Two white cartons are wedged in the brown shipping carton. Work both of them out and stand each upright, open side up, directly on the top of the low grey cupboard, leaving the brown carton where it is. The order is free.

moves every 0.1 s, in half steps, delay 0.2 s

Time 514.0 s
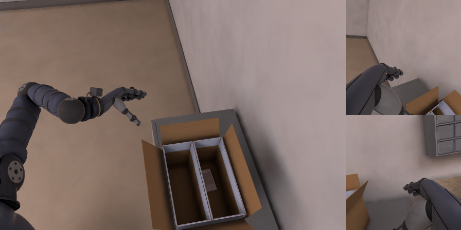C555 R517713241543556570590465473096t515488623i521606624m504606625r487607622l472604602e421751189 L478676380581558491491497400096t515512623i521394624m504394625r487393622l472396602e380687401

hold
R500496500 L500496500
R500484500e500484500 L500484500e500484500
R500470500e498468501 L500470500e500470500
R500458500e500458500 L499458498e500458500
R497450499e506456500 L499448498e499446503
R500448500e508456499 L500448500e499446503
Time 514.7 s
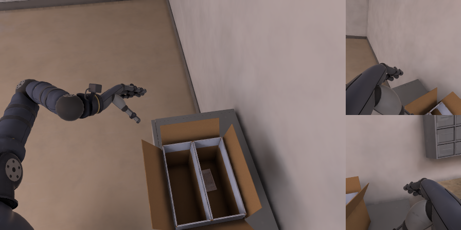C555 R517709241543556570590465473096t515488623i521606624m504606625r487607622l472604602e421748189 L478672380581558491491497400096t515512623i521394624m504394625r487393622l472396602e380683401

R500452500e504458500 L500454500e498452501
R500460500e500460500 L500460500e500458500
R500462500e498460501 L500462500e500462500
R500460500e498460501 L500460500e500462500
R500460500e498458501 L500458500e500460500
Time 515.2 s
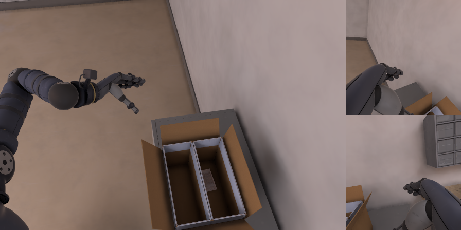C555 R517696241543556570590465473096t515488623i521606624m504606625r487607622l472604602e423736189 L478659380581558491491497400096t515512623i521394624m504394625r487393622l472396602e380670402

R500458500e500458500 L500458500e500460500
R500460500e497460499 L500460500e500462500
R499468498e491460499 L500468500e501472497
R499484498e487472499 L500482500e501488497
hold
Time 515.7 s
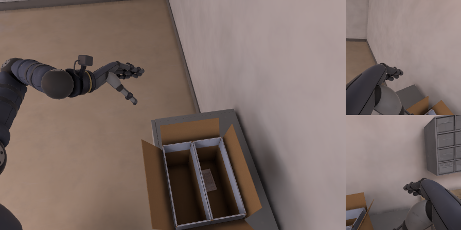C555 R517684241543556570590465473096t515488623i521606624m504606625r487607622l472604602e423725189 L478648380581558491491497400096t515512623i521394624m504394625r487393622l472396602e380659402

hold
L500500500
hold
hold
L510510492503508501500t500492501i500508501m500508500r500509500l500506503
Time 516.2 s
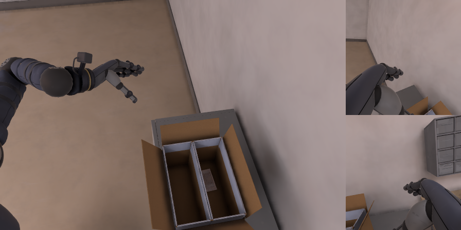C555 R517684241543556570590465473096t515488623i521606624m504606625r487607622l472604602e421721189 L478647380581558491491497400096t515512623i521394624m504394625r487393622l472396602e380657401

L521522483508516503500t500489501i500512501m500512500r500512500l500509505
L533534476510524504500t500488501i500513501m500512500r500512500
L541542473513530506500t500488500i500511500m500512500r500512500l501506503
L544546470514534507500t500488500i500511500m500512500r500512500l501508503
L545546467514534507500t500487500i500511500m500512500r500512500l501510502
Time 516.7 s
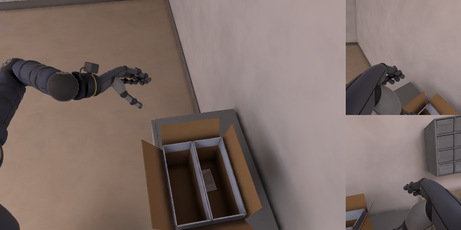C555 R517683241543556570590465473096t515488623i521606624m504606625r487607622l472604602e421721189 L483652376578561484478503403079t515500624i521407626m504406625r488405622l472404607e380658401

L545544467513534506500t500487500i500511500m500512500r500512500l500510501
L546544469513534506500t500489500i500511500m500512500r500512500l500512500
L546546469513534506500t500490500i500512500m500512500r500512500l500512500
L548546468514534507500t500491500i500506500m500505500r500505500l500511500
L547546466514534507500t500498500i500505500m500505500r500505500l500505500
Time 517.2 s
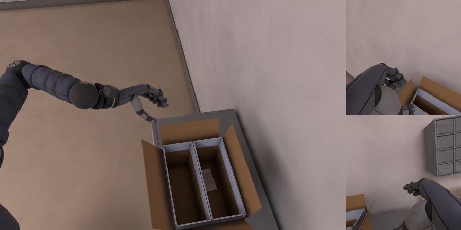C555 R517683241543556570590465473096t515488623i521606624m504606625r487607622l472604602e421721189 L495665367566569469448512416043t515482624i521425626m504425625r488424622l473420609e383660401

L547546466515536505500t500497500l500503500
L547548466515534505500t500498499i500504499l500502500
L545546467514534507500t501487497i500508498m500504499
L545546467514534507500t500497500i500502500m500501500l500501500
L545546467513532506500t501492498i500504499m500503499
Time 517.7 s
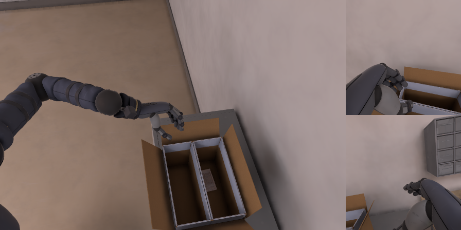C555 R517683241543556570590465473096t515488623i521606624m504606625r487607622l472604602e421721189 L507679357549577460423518439028t515475624i521432625m504431625r488431622l473429609e394671397

L544546465513532506500t499505501i500496501m500499500
L545546467513534506500
L547546466516534507500i500496501
L547546466516534507500t500503501
L544546465513532506500
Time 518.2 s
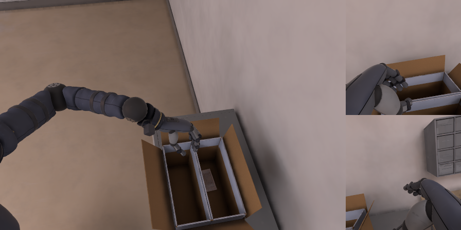C555 R517683241543556570590465473096t515488623i521606624m504606625r487607622l472604602e421721189 L519692348531585457407518470025t515473624i521433625m504432625r488431622l473429609e407678392

L541542468513530506500
L531532475510524504500
L519520484507516501500
L508510493504508500500
hold
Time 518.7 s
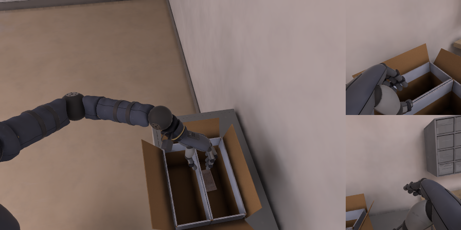C555 R517683241543556570590465473096t515488623i521606624m504606625r487607622l472604602e421721189 L528703340515591461401515496028t515475624i521432625m504432625r488431622l473429609e422680384

hold
L500500500
R500500500 L502504499
L499522496
L496540491
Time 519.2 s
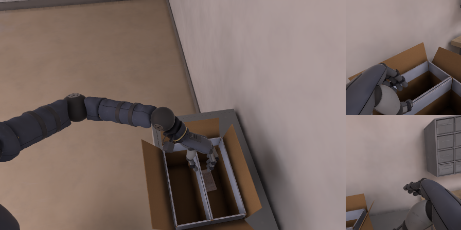C555 R517683241543556570590465473096t515488623i521606624m504606625r487607622l472604602e421721189 L529704339514592462401515500028t515475624i521432625m504432625r488431622l473429609e424680383

L496552491
L498556494
L499556496
L499554498t500496500i500504500m500503500r500504500l500504500
L500546500t500495500i500505500m500504500r500505500l500505500
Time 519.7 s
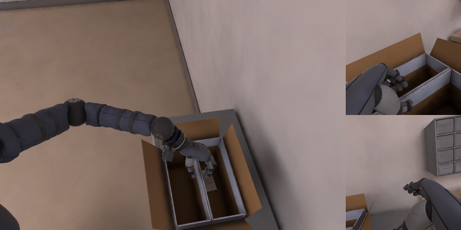C555 R517683241543556570590465473096t515488623i521606624m504606625r487607622l472604602e421721189 L529716338514592462401515500028t515475624i521432625m504432625r488431622l473429609e422685381

L500534500t500495500i500505500m500504500r500505500l500505500
L498520501t500495500i500505500m500504500r500505500l500505500
Lt500496500i500505500m500504500r500505500l500505500
Lt500496500i500506500m500504500r500505500l500505500
Lt500496500i500501499m500504500r500505500l500505500
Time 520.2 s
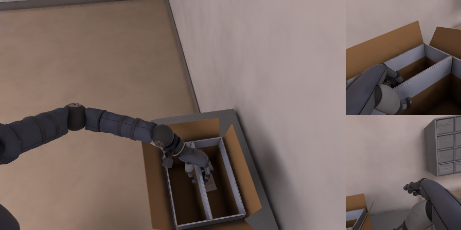C555 R517683241543556570590465473096t515488623i521606624m504606625r487607622l472604602e421721189 L529726338514592462401515500016t515469624i521438626m504437625r488438622l472436609e421689379

Lt500496500m500504500r500505500l500505500
Lt500495500m500504500r500505500l500505500
Lt500495500m500504500r500505500l500505500
Lt500497500i500499500m500499500r500505500l500504500
Lt500496498i500502499m500501499r500500499l500499500
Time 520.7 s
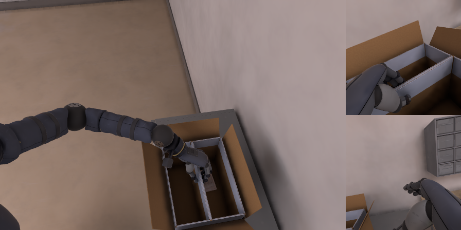C555 R517683241543556570590465473096t515488623i521606624m504606625r487607622l472604602e421721189 L529726338514592462401515500007t515463625i521439625m504442625r488445622l472444609e421689379

Lt500491496i500504499m500502498r500499499
Lt501487494i500507498m500504498
L500492500r500502499
L500478500t501489496r501503499
L500458500e504480511
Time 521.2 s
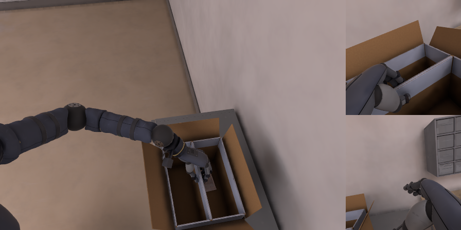C555 R517683241543556570590465473096t515488623i521606624m504606625r487607622l472604602e421721189 L529726338514592462401515500005t516461623i521439625m504443625r487445622l472443609e421689379

L500440500
L500426500
L499416498r500501499
L500412500
L500412500
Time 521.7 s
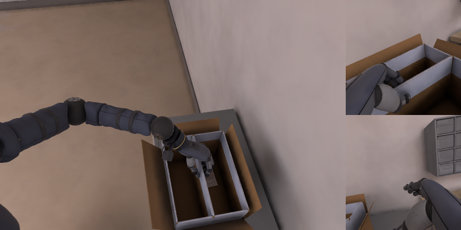C555 R517683241543556570590465473096t515488623i521606624m504606625r487607622l472604602e421721189 L529711338514592462401515500005t516461623i521440625m504443625r488446621l472443609e422684382

L499410498i499506498r500501500
L500410500
L498420501
L497438499
L499460498
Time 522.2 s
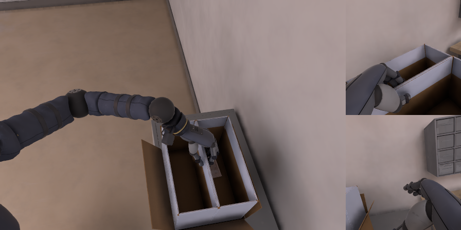C555 R517683241543556570590465473096t515488623i521606624m504606625r487607622l472604602e421721189 L529688338514592462401515500005t516461623i521440625m504443625r488446621l472443609e427676384

L500482500
hold
hold
hold
hold
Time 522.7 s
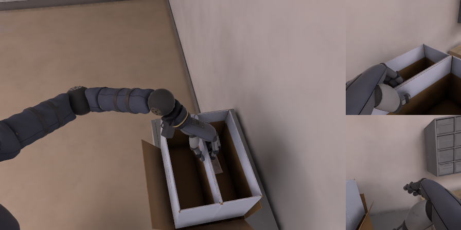C555 R517683241543556570590465473096t515488623i521606624m504606625r487607622l472604602e421721189 L529681338514592462401515500005t516461623i521440625m504443625r488446621l472443609e429672384

hold
hold
hold
hold
Lt500490497
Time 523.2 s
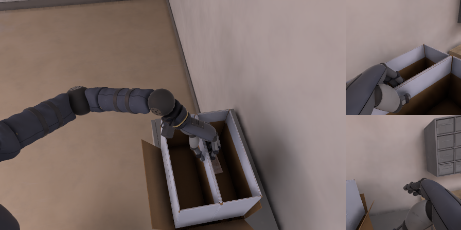C555 R517683241543556570590465473096t515488623i521606624m504606625r487607622l472604602e421721189 L529681338514592462401515500005t516461623i521440625m504443625r488446621l472443609e429672384

hold
Lm500504499
Lt500489496i500507498
hold
hold
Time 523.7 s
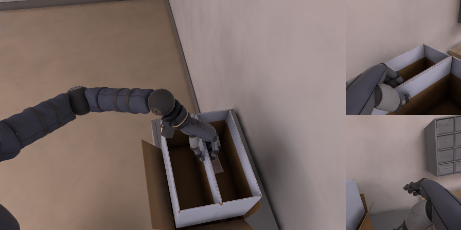C555 R517683241543556570590465473096t515488623i521606624m504606625r487607622l472604602e421721189 L529681338514592462401515500005t515461624i521440625m504443625r488446621l472443609e429672384

Lm501504498l501501500
hold
hold
hold
hold
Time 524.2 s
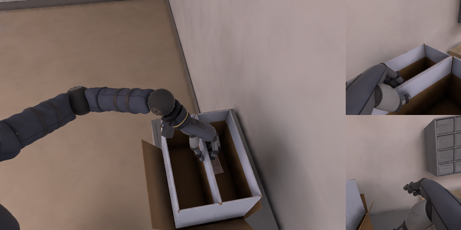C555 R517683241543556570590465473096t515488623i521606624m504606625r487607622l472604602e421721189 L529681338514592462401515500004t515461624i521440625m504443625r488446621l473444609e429672384

Lm500504498
Lt501489496
hold
hold
hold
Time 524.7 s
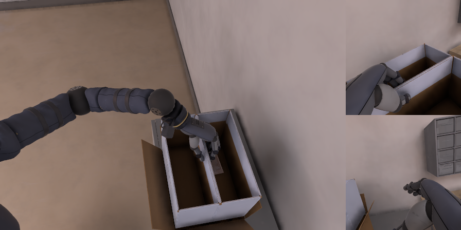C555 R517683241543556570590465473096t515488623i521606624m504606625r487607622l472604602e421721189 L529681338514592462401515500004t515461624i521440625m504443625r488446621l473444609e429672384

hold
L495476504
L488450509
L482424514
L479408517e504452516
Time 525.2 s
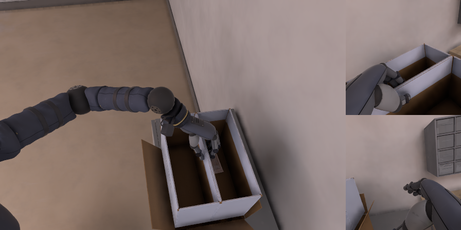C555 R517683241543556570590465473096t515488623i521606624m504606625r487607622l472604602e421721189 L528678338514592462401515500004t516461624i521440625m504443625r488446621l473444609e429671384

L479402528500496500500i500507498e502448516
L479408539500488500500e501456513
L485426553500478500500
L490444566500470500500
L496466571500464500500r499500500
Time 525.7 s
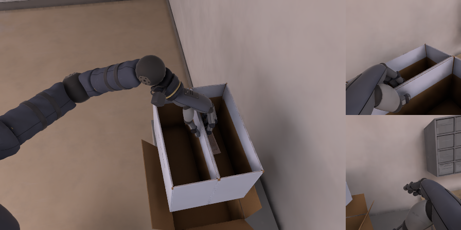C555 R517683241543556570590465473096t515488623i521606624m504606625r487607622l472604602e421721189 L524656345516592463401515496004t516461624i521441625m504444625r488446621l473444609e430660388

L500482571500462500500
L501492566500464500500
L503496566500464500500r500501500
L504500563500464500500
L505500565500464500500
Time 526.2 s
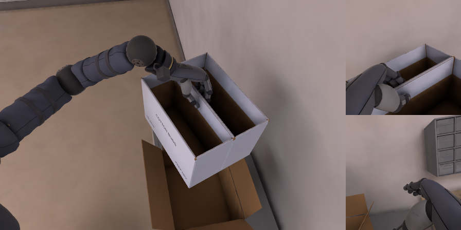C555 R517683241543556570590465473096t515488623i521606624m504606625r487607622l472604602e421721189 L523648365528591470409515461004t516461624i521441625m504443625r487446622l473444609e426655391

L503498566500462500500r501500500
L503498566503462501500
L504500563503464501500
L505498561500464500500r500501500
L504498563500464500500e506490498
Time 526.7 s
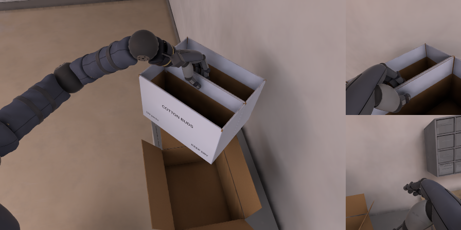C555 R517683241543556570590465473096t515488623i521606624m504606625r487607622l472604602e421721189 L525648384536592482428515432004t516461624i521441625m504443625r488446622l473444609e425654392

L505498565500464500500e507488497
L505498565502464499500e513486495
L504498563502462499500r500500499
L504500563500462500500t501489497r500500499
L506504562500464500500
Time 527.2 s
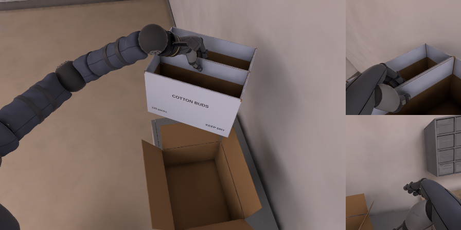C555 R517683241543556570590465473096t515488623i521606624m504606625r487607622l472604602e421721189 L526648402540592495455515412004t516462624i521441625m504443625r487446622l473444609e427651391

L506510562500464500500i499507497r500502499
L505522561502464499500t501488496i499508497m500505498
L503546557502466499500r501501500
L505568550500470500500
L504588533500480500500
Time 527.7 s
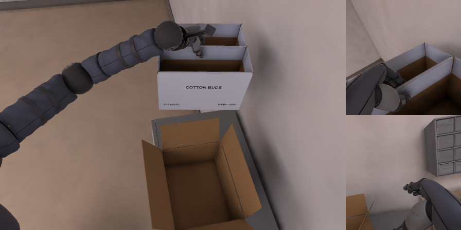C555 R517683241543556570590465473096t515488623i521606624m504606625r487607622l472604602e421721189 L528652420540591509487515402004t516462624i521441624m504444625r487446621l473444609e433649387

L501598514502490499500r500501500e488540503
L499600503e481538507
L499598496
L498600494
L499602496r500502499
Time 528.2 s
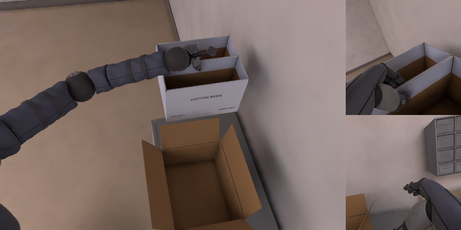C555 R517683241543556570590465473096t515488623i521606624m504606625r487607622l472604602e421722189 L529677426538591514500515401004t516462624i521441624m504444625r488446622l473444609e433658387

L500600496
L500598494
L501588491r500501500
L500574485t500488496
L502558478e504518490
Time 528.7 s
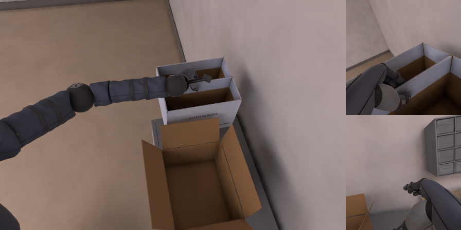C555 R517683241543556570590465473096t515488623i521606624m504606625r487607622l472604602e421721189 L529705425538591514500515401004t516462624i521441624m504444625r488447621l473444609e430670385

L505548470
L504540468
L504538466
L504530473
L503522480
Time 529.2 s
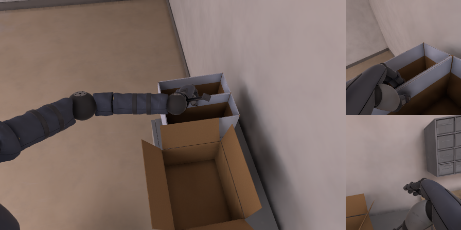C555 R517683241543556570590465473096t515488623i521606624m504606625r487607622l472604602e421721189 L530720418538591514500515401004t515462624i521441624m504444625r488447622l473444609e430676381

L500518485
L501514487
L501506491r500502499
hold
hold
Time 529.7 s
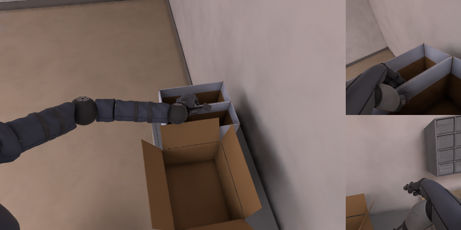C555 R517683241543556570590465473096t515488623i521606624m504606625r487607622l472604602e421721189 L531726414538591514500515401004t515462624i521441624m504444625r488447622l473444609e431679379

hold
L499496498
L500494496
L501494491
L500496489
L501500491t500488496
L500504496
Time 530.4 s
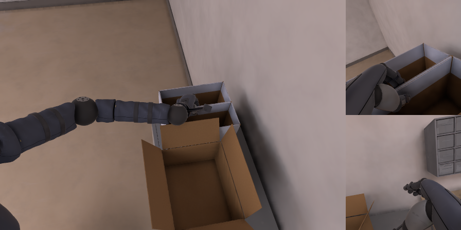C555 R517683241543556570590465473096t515488623i521606624m504606625r487607622l472604602e421721189 L531726412538591514500515401004t515462624i521441624m504444625r487447621l473444609e431679379

L501502497
L499500498
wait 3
Lt499488496
L499498498
hold
hold
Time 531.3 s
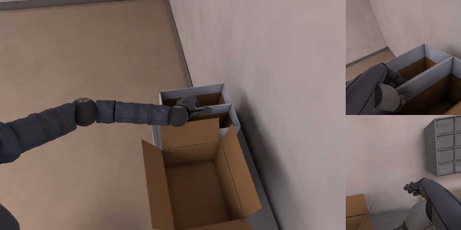C555 R517683241543556570590465473096t515488623i521606624m504606625r487607622l472604602e421721189 L531726411538591514500515401004t515462624i521441624m504444625r487447621l473444609e432680378

Lt500491497i500506498m500503499
Lt500497499i500502499m500501499r500501500
Lt500501500i500499500m500499500r500499500l500499500
Lt500502500i500498500m500498500r500498500l500497500
Lt500503500i500497500m500497500r500496500l500496500
Lt500504500i500496500m500496500r500495500l500495500
Lt500506500i500495500m500495500r500491500l500492500
Li500497501
Li500501501
Lt500501500
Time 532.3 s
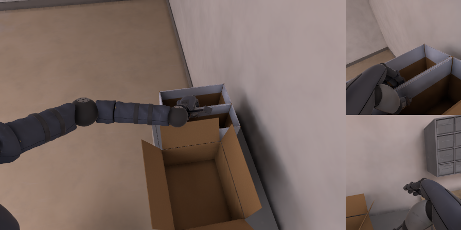C555 R517683241543556570590465473096t515488623i521606624m504606625r487607622l472604602e421721189 L531726411538591514500515401015t515467625i521436625m504439625r487441621l473438609e432680378

L497496499t500504500i500498500m500496500r500496500l500496500
L497476499t500512500i500489500m500487500r500488500l500488500
L498450501t500515500i500485500m500484500r500485500l500487500
L495422498r500488500l500489500e497472520
L486406493l500494500e491464527
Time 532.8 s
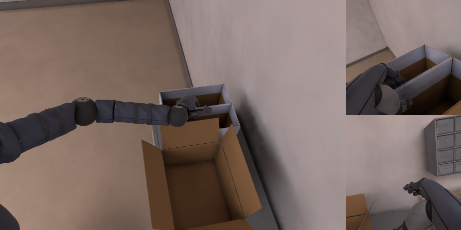C555 R517683241543556570590465473096t515488623i521606624m504606625r487607622l472604602e421721189 L531724411538591514500515401026t515474625i521433626m504433625r487432621l473430609e431679379

L470406480
L454414471
L443422465
L442432463
L453448469499500503500
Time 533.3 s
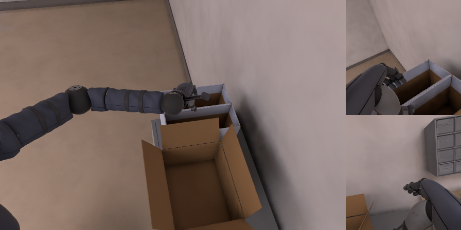C555 R517683241543556570590465473096t515488623i521606624m504606625r487607622l472604602e421721189 L525701407539591514500515401049t515485625i521421626m504421625r487421621l473418609e426672386

L468466478
L486484491
hold
L500500500
hold
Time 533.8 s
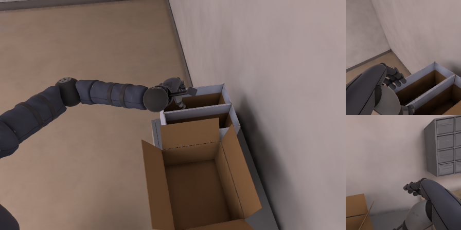C555 R517683241543556570590465473096t515488623i521606624m504606625r487607622l472604602e421721189 L514689400538591514500515401049t515485625i521421626m504421625r487421621l473418609e420669390

hold
hold
hold
hold
hold
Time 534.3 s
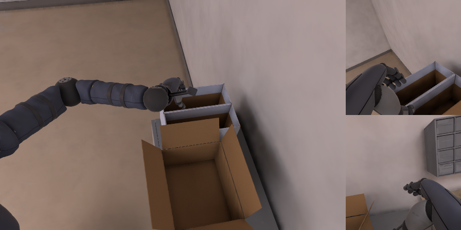C555 R517683241543556570590465473096t515488623i521606624m504606625r487607622l472604602e421721189 L514689400538592514500515401049t515485625i521421626m504421625r487421621l473418609e420669390

hold
hold
hold
hold
hold
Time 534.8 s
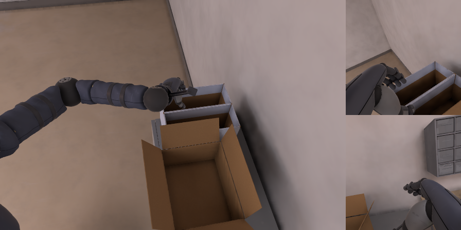C555 R517683241543556570590465473096t515488623i521606624m504606625r487607622l472604602e421721189 L514689400538592514500515401049t515485625i521421626m504421625r487421621l473418609e420669390

done
